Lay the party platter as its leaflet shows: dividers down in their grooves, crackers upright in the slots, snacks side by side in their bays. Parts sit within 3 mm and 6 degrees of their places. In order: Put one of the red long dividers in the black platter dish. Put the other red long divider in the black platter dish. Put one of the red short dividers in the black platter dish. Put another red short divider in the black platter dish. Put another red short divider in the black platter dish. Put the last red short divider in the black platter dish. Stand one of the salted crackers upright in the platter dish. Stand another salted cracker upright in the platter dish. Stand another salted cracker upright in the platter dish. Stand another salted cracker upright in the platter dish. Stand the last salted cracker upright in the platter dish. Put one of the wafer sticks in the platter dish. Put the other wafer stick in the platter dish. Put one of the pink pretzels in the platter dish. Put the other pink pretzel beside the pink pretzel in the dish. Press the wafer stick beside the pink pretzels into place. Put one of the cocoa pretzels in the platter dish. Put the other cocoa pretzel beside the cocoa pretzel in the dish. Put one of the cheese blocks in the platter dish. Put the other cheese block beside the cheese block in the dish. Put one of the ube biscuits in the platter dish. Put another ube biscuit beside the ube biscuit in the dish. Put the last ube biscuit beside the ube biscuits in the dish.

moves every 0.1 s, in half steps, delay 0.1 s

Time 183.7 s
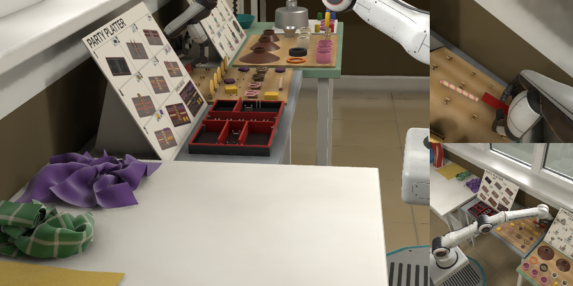C521 R475629741511599493402512514010t524543655i525586657m509564592r485560582l469558574e576565676

Re501466498
R503498499e500466500
Re500468500
Re500470500
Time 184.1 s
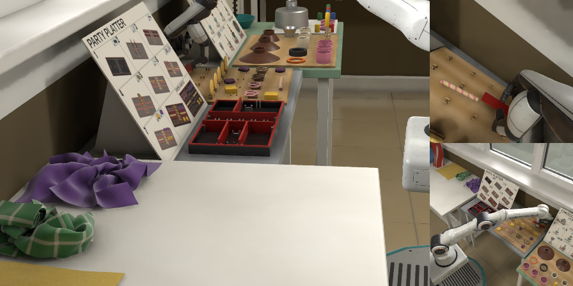C521 R475629741511599493402512514010t524543655i525586657m509564592r485560582l469558574e576558676

Re499472502
Re499472502
Re499476502
Re499478502
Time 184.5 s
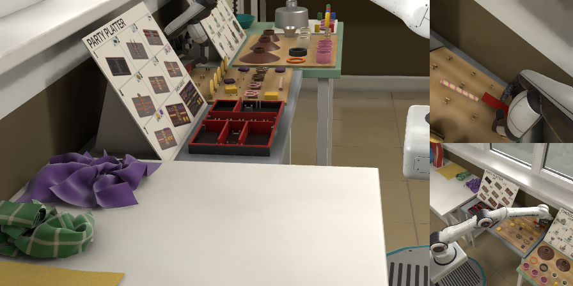C521 R475629742511599493402512514010t524543655i525586657m509564592r485560582l469558574e576552676

Rt501504499i500495498e499480502
Re499482502
R501496498e499484502
Re499488502
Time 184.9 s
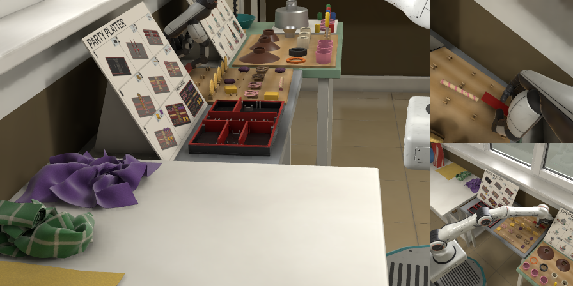C521 R475629741511599493402512514010t525543655i525586657m509564592r485560582l469558574e576547676

Re499490502
hold
Re500492500
hold
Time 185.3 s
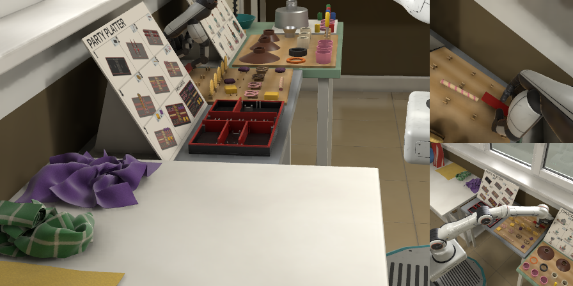C521 R475630741511599493402512514010t525543655i525586657m509564592r485560582l469558574e575545676

hold
hold
hold
R494500498
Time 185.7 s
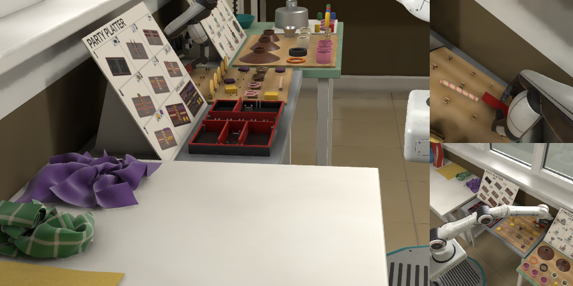C521 R475629742511599493402512514010t525543655i525586657m509564592r485560582l469558574e575544677

R489504498
R492504497
hold
hold
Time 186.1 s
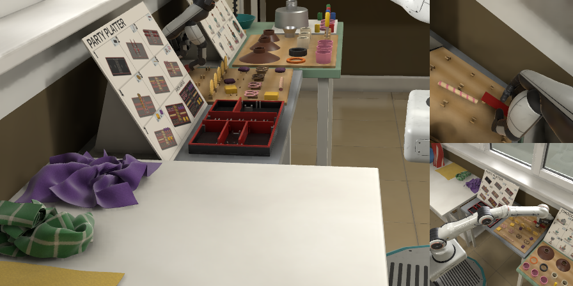C521 R473630741511599493402512514011t525543655i525586657m509564592r485560582l469558574e574546677

R503498499
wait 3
R500500500498496499500
R500502500498494496500
hold
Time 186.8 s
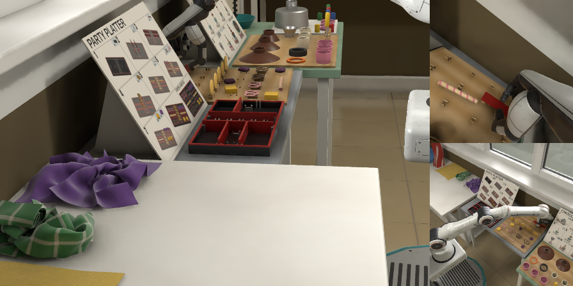C521 R473631742512599493402512513011t525543655i525586657m509564592r485560582l469558574e574548677

R501502498498500499500
hold
hold
Rt500503499i501497499
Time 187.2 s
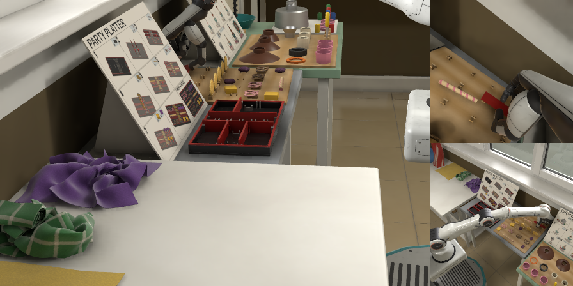C521 R473631742513599492402514512011t525543655i525586657m509564592r485560582l469558574e573551678

Rt500501500i500499500
Rt500499500i500501500
Rt500498500i500502500
Rt500497500i500503500
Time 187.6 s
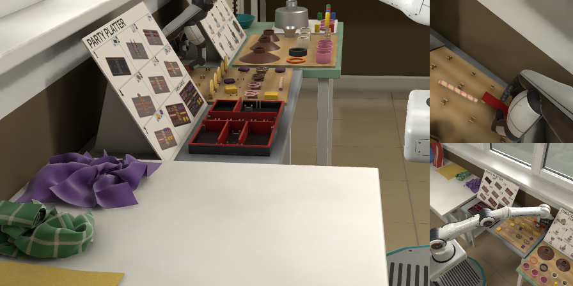C521 R473631742513599492402514512011t525542655i525586657m509564592r485560582l469558574e573551678

Rt500497500i499503500
Rt500495500i499507500m500499502r500499502l500499502
Rt499492501i499510500m500499507l500500504
Rt499495500m500498510r501496505l500499505
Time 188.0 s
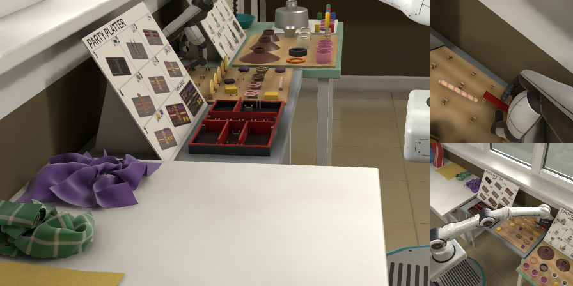C521 R473631742513599492402514512018t525538655i524592657m509563593r486559583l469558575e573551678

Rm500500509r500499508l500500505
Rt499501499m500500506l500499503
Rm500500504r500501505l501500502
Rr500500503l501500502
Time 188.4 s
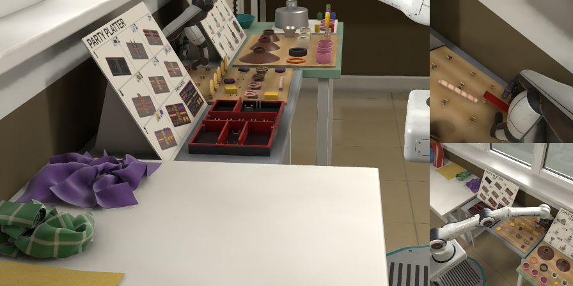C521 R473631742513599492402514512025t524534655i524598657m509562603r486557591l469557581e573551678

Rr500500503l501500502
hold
Rl500499501
Rl500499501
R501494498
R501482498l501499501
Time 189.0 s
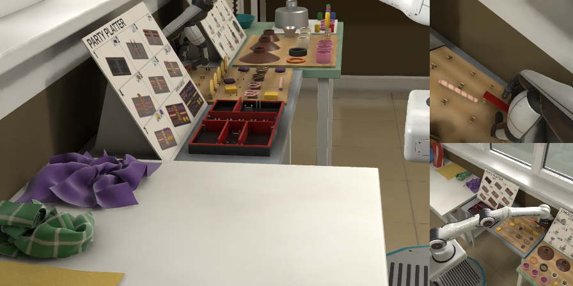C521 R473631742513599492402514512024t524535655i524598657m509562605r486557594l469556583e573551678

R501470498
R501468498
R502476497
R502486497
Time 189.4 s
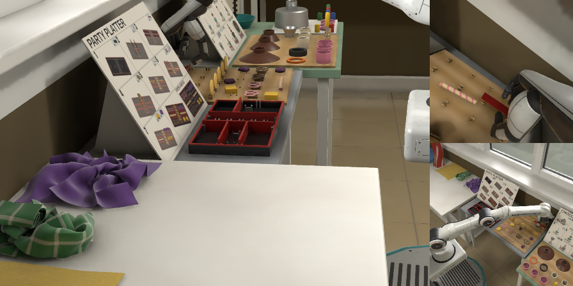C521 R473627742513599492402514512024t524535655i524598657m509562605r486557594l470556584e573550678

hold
hold
hold
hold
R504480498504506505500
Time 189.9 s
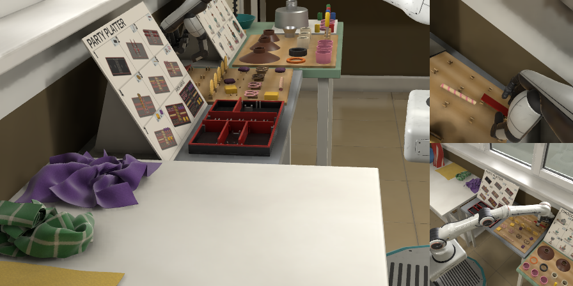C521 R473625742513599492402514512024t524535655i524598657m509562605r486557594l470556584e573550678

R508464495507512512500
R511452490510516514500
R513458491510516514500
R507468493508512510500
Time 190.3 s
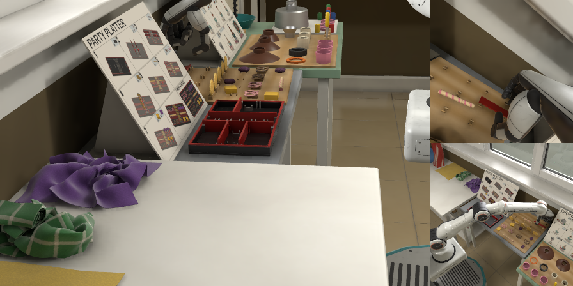C521 R474618741505600496402506521024t524535655i524598657m509562605r486557594l470556584e578535673

R507480497506508506500
R504492498
hold
R501498498
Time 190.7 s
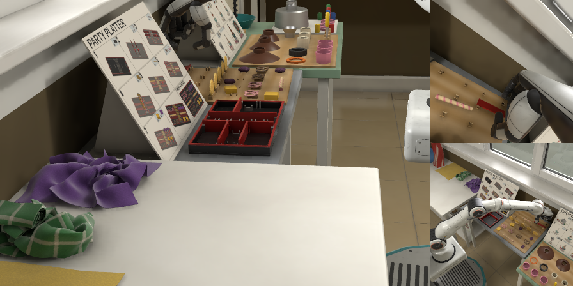C521 R475615741501600499404501526024t524535655i524598657m509562605r486557594l470556584e582527669

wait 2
Rt500497505i498506507
Rt500484517i497521518
Rt499466522i497538520
Rt502457515i500537512
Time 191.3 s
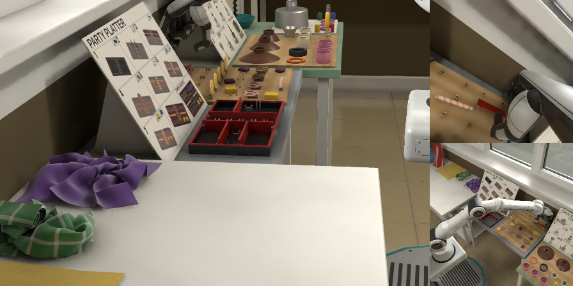C521 R474615740501600499403501526033t524530661i522607666m509562605r486557594l470556584e582527669

Rt499468504i501527501
Rt498484498
Rt497493498
hold
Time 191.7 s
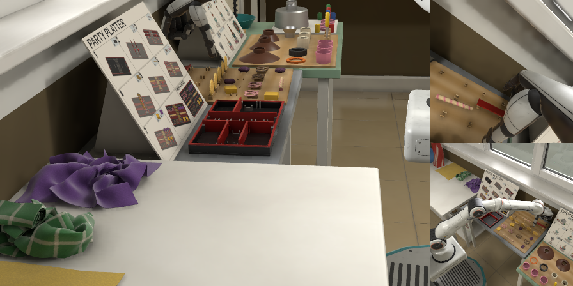C521 R474615740501600499403501526095t523488676i521647677m509562605r486557594l470556584e582527669

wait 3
Rt500509502i500489502
Rt500515502i500484502
Rt500515501i500484501
Rt500511500i500488500
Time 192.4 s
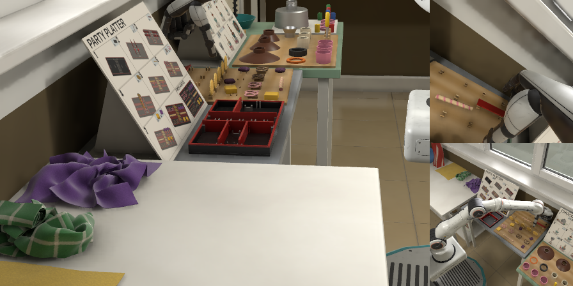C521 R474615740501600499403501526086t521492677i522638678m509562605r486557594l470556584e582527669

Rt500509500i500489500
Rt500511500i500488500
Rt500511500i500488500
Rt500510500i500488500
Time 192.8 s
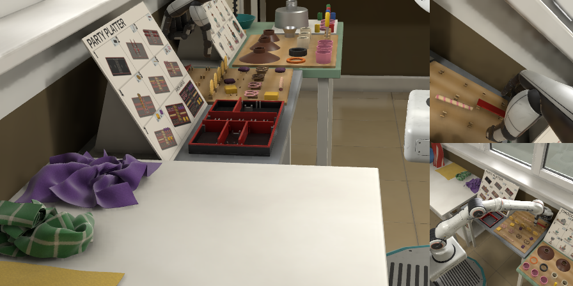C521 R474615740501600499403501526064t521506677i522622678m509562605r486557594l470556584e582527669

Rt500509500i500488500
Rt500509500i500488500
Rt500509500i500488500
Rt500510500i500488500
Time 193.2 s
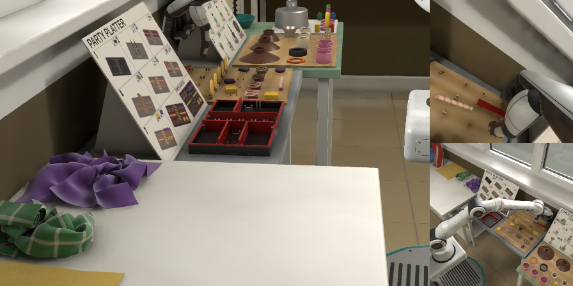C521 R474615740501600499403501526044t521519677i522607678m509562605r486557594l470556584e582527669

Rt500510500i500495500
Rt500511500i500495500
Rt500511500
Rt500504499i500492499r500500499
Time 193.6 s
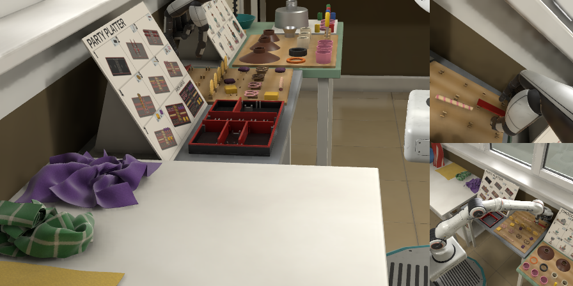C521 R474615740501600499403501526027t522531677i522597678m509562605r486557594l470556584e582527669

Ri500498500
Rt500502500i500499500
Rt501510498i501493498m500500498r500500498l500500498
Rt500502500i499501500m499500501r500500501l500500501
